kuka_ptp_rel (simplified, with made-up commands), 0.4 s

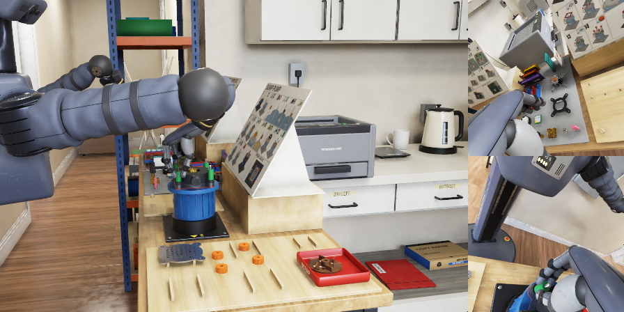R joints 103 42 -102 101 137 -75 -82, 422 -106 171, 0 4 -100, -68 73 3, 5, tips 14 35 124, 24 54 126, 6 57 125, -10 42 56, -22 42 51. L joints 66 71 -41 126 70 -91 47, 471 305 240, 0 0 -100, -100 0 0, 96, tips 15 12 123, 21 -106 124, 4 -106 125, -13 -107 122, -28 -104 102. Torso joints 635. Base. Camera -62 -1149 446, 52 83 -20, 85 -53 -1

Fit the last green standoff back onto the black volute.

R: PTP_REL {A1 0.97, A2 0.00, A3 1.00, A4 -0.16, A5 0.77, A6 -1.22, A7 0.90}
R: GRIP(5.8)
R: SET_thumb({thumb_x -0.7, thumb_y -9.4, thumb_z 2.3})
R: SET_index({index_x 1.4, index_y 5.2, index_z 1.3})
R: SET_middle({middle_x -0.7, middle_y 4.6, middle_z 1.2})
L: PTP_REL {A1 -0.03, A2 0.11, A3 0.04, A4 0.09, A5 0.05, A6 0.05, A7 0.02}
